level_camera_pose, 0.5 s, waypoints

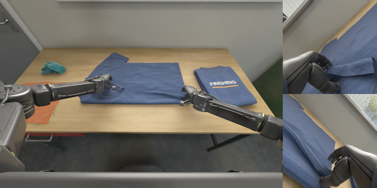R 262 597 416, 1 96 26, 1 -26 96, 46, tips 12 10 105, 18 69 105, 3 69 105, -10 69 102, -23 70 92. L -210 599 513, 0 97 26, -1 26 -97, 46, tips 12 -10 105, 18 -69 105, 3 -69 106, -10 -69 102, -24 -71 92. Base. Head 0 54. Camera 1430, 0 82 58, 100 0 0
R566649354501596526501474596046t500500500i500500500m500500500r500500500l500500500 L448650378500597526499526403046t500500500i500500500m500500500r500500500l500500500 B500500500 E500500

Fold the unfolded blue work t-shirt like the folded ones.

R566649354501596526501474596047i500501499 L448649378500597526499526403046t500501500 B537500500
